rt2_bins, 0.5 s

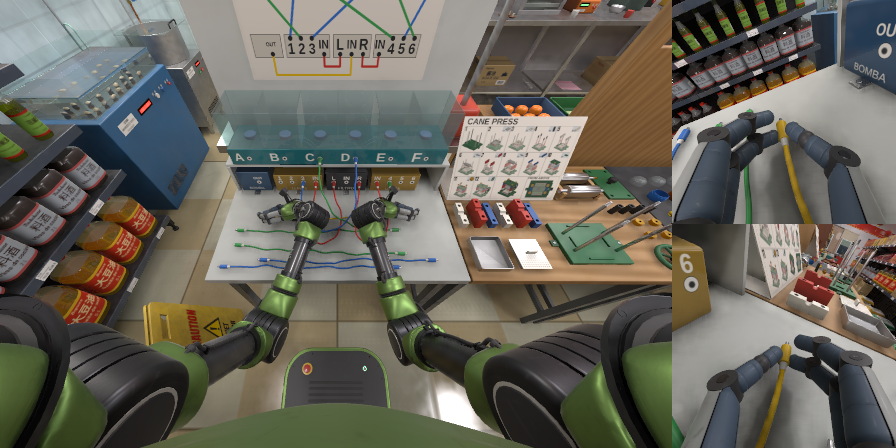R 620 -278 853, 18 -92 -35, -87 -32 38, 8, tips 0 -10 145, 12 19 146, -12 11 145. L 605 258 852, 11 93 -34, 89 -24 -38, 8, tips 0 10 145, 12 -19 147, -12 -11 146. Base. Head 0 55. Camera 107 0 1503, 57 0 -82, 0 -100 0

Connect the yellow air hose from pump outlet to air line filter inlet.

0 50 129 152 127 128 123 255 128 128 128 128 128 128 128 128 128 57 128 153 128 128 126 255 128 128 128 128 128 128 128 128 128 128 128 128 128 128
